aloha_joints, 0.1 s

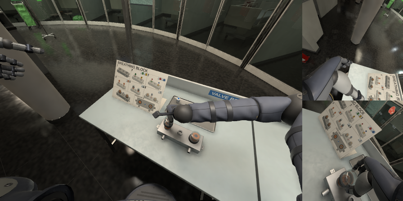R joints 86 30 -110 116 38 -69 92, 490 -48 131, 0 0 -100, 99 17 0, 30, tips 15 15 124, 15 74 125, 7 44 63, -10 42 56, -22 41 51. L joints 36 112 4 128 95 -93 149, 393 409 508, 71 -27 -65, 6 -90 43, 96, tips 15 12 123, 21 -106 124, 4 -106 125, -13 -107 122, -28 -104 102. Torso joints 770. Base. Camera 129 10 661, 68 8 -73, 12 -99 0
[0.621, 1.950, 0.069, 2.235, 1.660, -1.617, 2.599, 1.00, 0.015, 0.012, 0.123, 0.021, -0.106, 0.124, 0.004, -0.106, 0.125, -0.013, -0.107, 0.122, -0.028, -0.104, 0.102, 1.504, 0.528, -1.912, 2.032, 0.663, -1.210, 1.609, 0.31, 0.015, 0.015, 0.124, 0.015, 0.074, 0.125, 0.007, 0.044, 0.063, -0.010, 0.042, 0.056, -0.022, 0.041, 0.051, 0.770, 0.000, 0.000, 0.000]

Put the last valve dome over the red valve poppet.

[0.621, 1.950, 0.069, 2.235, 1.660, -1.617, 2.599, 1.00, 0.015, 0.012, 0.123, 0.021, -0.106, 0.124, 0.004, -0.106, 0.125, -0.013, -0.107, 0.122, -0.028, -0.104, 0.102, 1.491, 0.527, -1.916, 2.026, 0.647, -1.206, 1.613, 0.15, 0.016, 0.027, 0.123, 0.017, 0.063, 0.124, 0.007, 0.044, 0.063, -0.010, 0.042, 0.056, -0.021, 0.041, 0.051, 0.770, 0.000, 0.000, 0.000]
